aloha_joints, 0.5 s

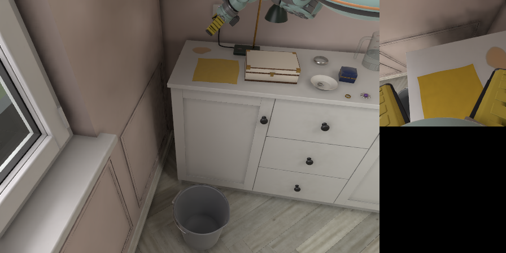R joints 20 -4 30 35 -106 21 -19, 537 44 1007, 50 44 -74, 66 -75 0, 87. Torso joints 776. Camera -332 725 1493, 61 -39 -69, -56 -83 -2
[0.344, -0.070, 0.525, 0.612, -1.848, 0.371, -0.333, 1.00, 0.776]

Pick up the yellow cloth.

[0.361, -0.081, 0.509, 0.631, -2.051, 0.372, -0.075, 1.00, 0.776]
